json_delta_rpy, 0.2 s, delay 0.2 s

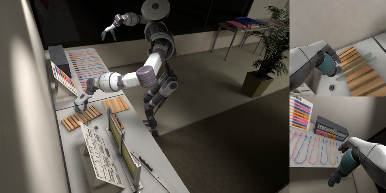R 562 -407 352, 0 0 -100, 100 0 0, 119, tips 21 -14 152, 30 130 154, 6 130 155. L 681 568 139, 0 -2 -100, -77 -64 1, 13, tips 21 -41 153, 30 -74 155, 6 -74 154. Base. Camera 309 1618 1150, -9 -77 -63, -100 5 8

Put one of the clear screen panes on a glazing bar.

{"left": {"position": {"x": 7.5, "y": -5.8, "z": -6.2}, "rotation": {"roll": -0.1, "pitch": 0.0, "yaw": 0.4}}}
